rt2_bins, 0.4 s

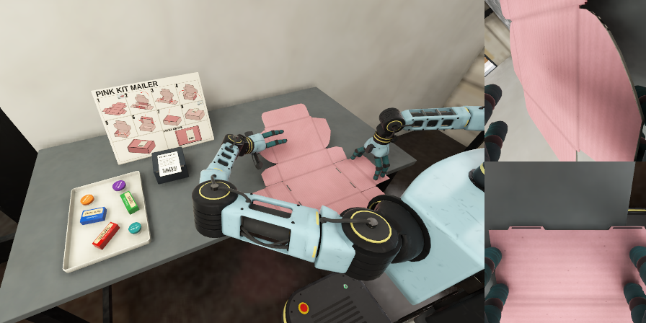R 397 -233 14, 0 0 -100, -100 -2 0, 108, tips 19 -62 131, 19 63 131, -19 62 131, -19 -61 131. L 585 129 108, 33 -84 -43, 49 54 -68, 107, tips 19 62 131, 19 -62 131, -19 -62 131, -19 62 131. Base. Camera -23 498 701, 66 -27 -70, -38 -92 0

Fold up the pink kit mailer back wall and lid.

0 128 128 128 128 128 128 17 128 129 129 128 126 129 128 127 129 128 127 128 125 128 131 127 126 127 10 128 128 128 128 128 128 128 128 128 128 128 128 128 128 128
